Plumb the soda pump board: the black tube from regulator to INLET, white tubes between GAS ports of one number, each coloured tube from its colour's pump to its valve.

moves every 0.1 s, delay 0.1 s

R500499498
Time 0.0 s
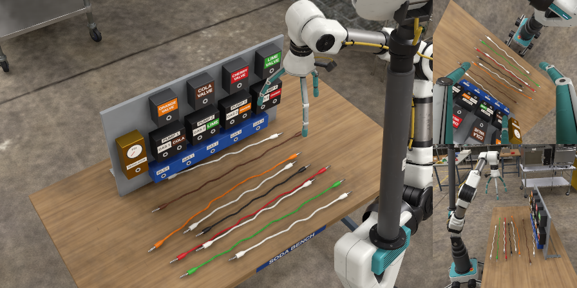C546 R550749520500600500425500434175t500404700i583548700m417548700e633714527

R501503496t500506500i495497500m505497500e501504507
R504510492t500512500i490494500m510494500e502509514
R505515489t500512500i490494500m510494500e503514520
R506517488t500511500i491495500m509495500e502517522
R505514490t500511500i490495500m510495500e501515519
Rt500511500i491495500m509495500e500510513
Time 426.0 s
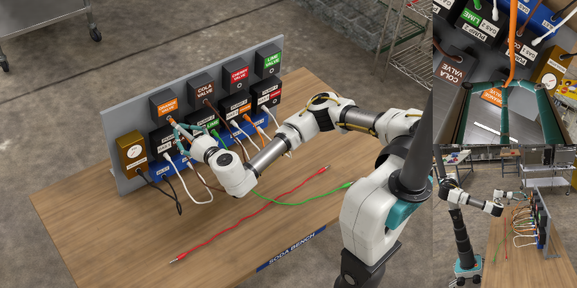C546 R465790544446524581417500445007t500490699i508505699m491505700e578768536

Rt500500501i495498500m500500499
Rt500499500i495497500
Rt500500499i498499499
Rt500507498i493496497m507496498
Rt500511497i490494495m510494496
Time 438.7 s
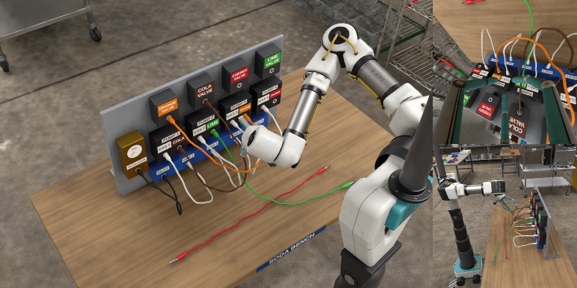C546 R525797544497567574400499496040t500474699i522513699m477514699e588718552

R565539529473531503500
R565542529474531506500
R565544529475530508500
R566547529476529510500
R566549529478528511500e600520496
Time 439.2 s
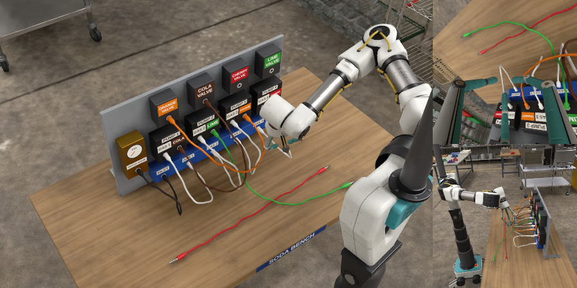C546 R553815553517589542407500538040t500474699i522513699m477514699e620726560

R565552528480527512500e598519488
R564555527482526513500e590516482
R560557525485523513500e578514479
R556558523488520512500
R547555519491516510500
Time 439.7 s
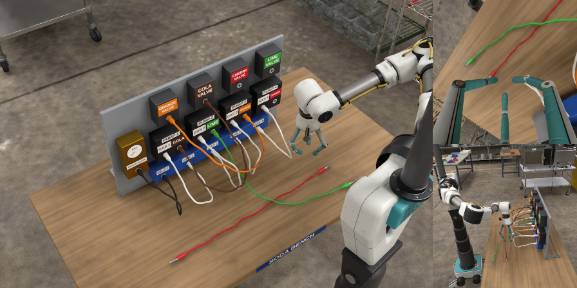C546 R578837561510599510427501569040t500474699i522513699m477514699e657734556

R537550514494512508500
R525541509496507505500
R515532505
R508520502
hold
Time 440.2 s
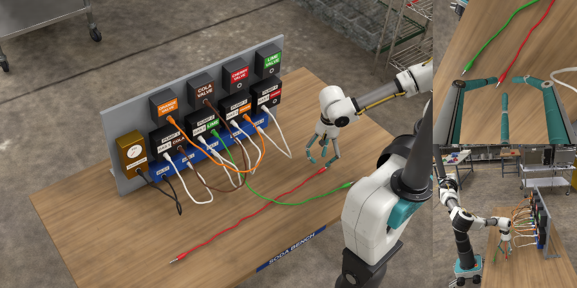C546 R592856566501600500439501579040t500474699i522513699m477514699e669738550

hold
hold
hold
R499503497501503500500t500505500i496498500m504498500
R497506496501504501500
